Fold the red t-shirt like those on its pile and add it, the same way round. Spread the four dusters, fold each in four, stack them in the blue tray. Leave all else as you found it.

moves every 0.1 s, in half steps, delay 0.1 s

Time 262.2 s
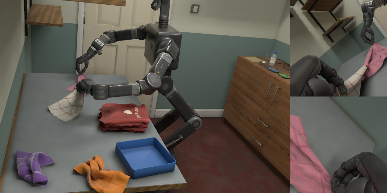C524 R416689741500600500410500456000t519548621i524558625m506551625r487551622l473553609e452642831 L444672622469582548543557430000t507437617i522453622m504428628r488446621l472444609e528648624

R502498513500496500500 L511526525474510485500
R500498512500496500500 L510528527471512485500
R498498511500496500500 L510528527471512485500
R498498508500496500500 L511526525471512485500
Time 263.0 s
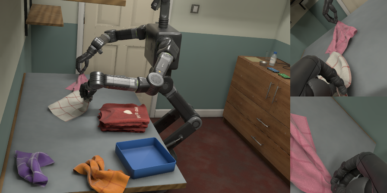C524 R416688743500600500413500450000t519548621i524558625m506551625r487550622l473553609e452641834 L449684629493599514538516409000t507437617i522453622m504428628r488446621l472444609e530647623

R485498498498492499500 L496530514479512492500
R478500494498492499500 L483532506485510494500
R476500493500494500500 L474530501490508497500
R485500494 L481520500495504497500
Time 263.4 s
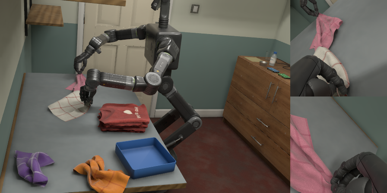C524 R412689742500600500416500446000t519548621i524558625m506551625r487550622l473553609e452640832 L448691631499600502531502405000t507437617i522453622m504428628r488446621l472444609e524648626

L493506500
R502498501499500502500
hold
hold
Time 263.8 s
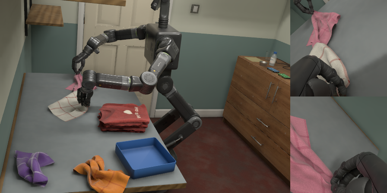C524 R411689741500600500417500445000t519548621i524558625m506551625r487550622l473553609e452641832 L446693631500600500530500405000t507437617i522453622m504428628r488446621l472444609e523648626

L501500503
Lt512484490i498508496m501518493r500498500l500498500
R501498503 L502498501t510507502i499494501m501510496r500490501l499491501
Lt509534507i500480503m500500497r500486500l500484501
L503496499t510540508i500474504m500496498r500482500l501482500
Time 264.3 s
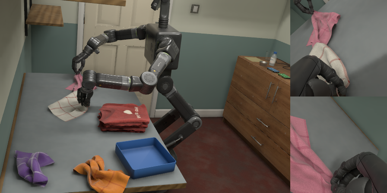C524 R410689741500600500416500445000t519548621i524558625m506551625r487550622l473553609e452641832 L446693631500600500530500405000t506439616i521453621m504428627r488442621l471439610e523648626

Lt512541507i500470504r500483500
L500494500499500502500t505527501i500483501m500496500r500489500l501493499
Lt500510500i500495500m500499500r500496500
L502494501t498501500i500501500
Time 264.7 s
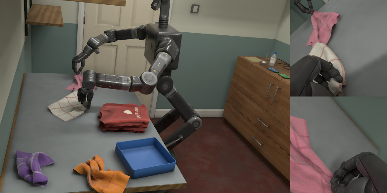C524 R410689741500600500416500445000t519548621i524558625m506551625r487550622l473553609e452641832 L446693630500600500530500405045t517484624i521422626m504424625r488424621l473423609e523648626

L502494501r500501500
hold
L500496500
L502496501
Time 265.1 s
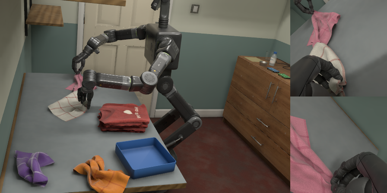C524 R410689741500600500416500445000t519548621i524558625m506551625r487550622l473553609e452641832 L446692630500600500530500405043t515482624i521424626m504424625r488424621l473422609e523648626

L502486501
L503472506
L502462508
L504458509e502482492
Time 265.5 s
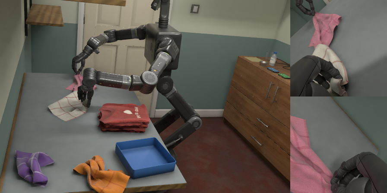C524 R410689741500600500416500445000t519548621i524558625m506551625r487550622l473553609e452641832 L446688630499600500530500405043t515482624i521424626m504424625r488424621l473422609e523647626

L501458517500498500500
L502462532500496500500
L501468545500496500500
L504468549500496500500
